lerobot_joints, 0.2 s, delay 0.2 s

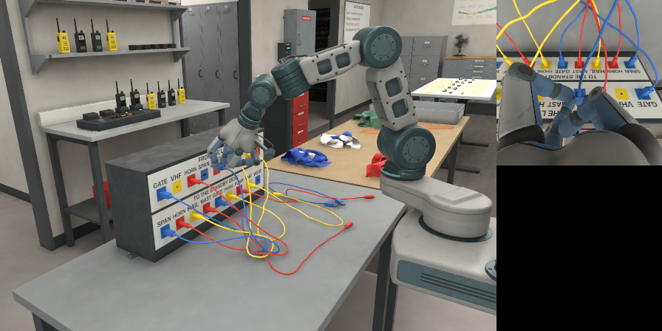R joints 28 -68 15 103 24 35 -24, 643 135 221, 52 0 -85, 60 70 37, 26, tips 0 -25 127, -23 0 98, 0 21 157, -20 0 157. Torso joints 586. Base. Camera -8 963 571, 54 -78 -31, -83 -56 -2
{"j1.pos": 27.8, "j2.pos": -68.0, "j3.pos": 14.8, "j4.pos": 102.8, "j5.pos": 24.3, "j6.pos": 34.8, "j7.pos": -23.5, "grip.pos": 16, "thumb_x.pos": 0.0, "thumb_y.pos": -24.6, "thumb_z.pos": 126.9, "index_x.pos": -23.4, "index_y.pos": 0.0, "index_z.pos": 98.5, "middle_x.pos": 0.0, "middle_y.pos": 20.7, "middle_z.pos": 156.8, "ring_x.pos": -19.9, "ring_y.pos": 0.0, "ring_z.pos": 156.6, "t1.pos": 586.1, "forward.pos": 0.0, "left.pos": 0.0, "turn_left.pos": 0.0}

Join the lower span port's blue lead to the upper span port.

{"j1.pos": 27.8, "j2.pos": -65.8, "j3.pos": 20.1, "j4.pos": 102.4, "j5.pos": 21.7, "j6.pos": 29.8, "j7.pos": -22.4, "grip.pos": 7, "thumb_x.pos": 0.0, "thumb_y.pos": -24.7, "thumb_z.pos": 127.0, "index_x.pos": -23.4, "index_y.pos": 0.0, "index_z.pos": 98.4, "middle_x.pos": 0.0, "middle_y.pos": 0.5, "middle_z.pos": 146.1, "ring_x.pos": 0.0, "ring_y.pos": 0.0, "ring_z.pos": 145.7, "t1.pos": 586.1, "forward.pos": 0.0, "left.pos": 0.0, "turn_left.pos": 0.0}
